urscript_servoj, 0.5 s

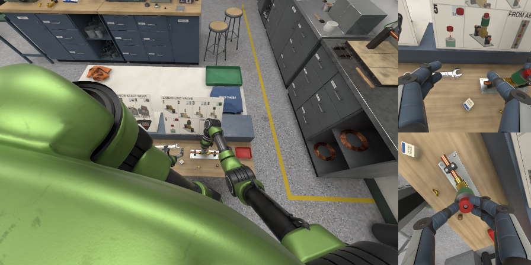R joints -44 26 53 28 -108 46, 392 148 930, 0 0 -100, 100 0 0, 18, tips 0 -18 144, 12 17 146, -12 18 146. L joints 93 -40 110 55 -104 -6, 273 319 982, 76 30 -58, 37 -93 1, 85, tips 0 52 146, 12 -50 147, -12 -50 147. Torso joints 832. Base. Head 29 63. Camera 88 32 1818, 40 21 -89, 48 -88 0
servoj([-0.7658, 0.4567, 0.9289, 0.4887, -1.8849, 0.7991]) # right
rq_move(218) # right
set_thumb([0.000, -0.018, 0.144]) # right
set_index([0.012, 0.017, 0.146]) # right
set_middle([-0.012, 0.018, 0.146]) # right
servoj([1.6162, -0.6982, 1.9221, 0.9680, -1.8080, -0.1029]) # left
rq_move(83) # left
set_thumb([0.000, 0.052, 0.146]) # left
set_index([0.012, -0.050, 0.147]) # left
set_middle([-0.012, -0.050, 0.147]) # left
set_torso([0.832])
set_base([0.000, 0.000, 0.0000])
set_head([0.4975, 1.1011])

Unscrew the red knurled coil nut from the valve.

servoj([-0.7231, 0.2661, 1.2132, 0.7009, -1.4497, 1.5770]) # right
rq_move(205) # right
set_thumb([0.000, -0.021, 0.144]) # right
set_index([0.012, 0.020, 0.146]) # right
set_middle([-0.012, 0.022, 0.146]) # right
servoj([1.6180, -0.6977, 1.9222, 0.9674, -1.8103, -0.1032]) # left
set_index([0.012, -0.051, 0.147]) # left
set_middle([-0.012, -0.051, 0.147]) # left
set_base([0.000, 0.000, 0.0001])
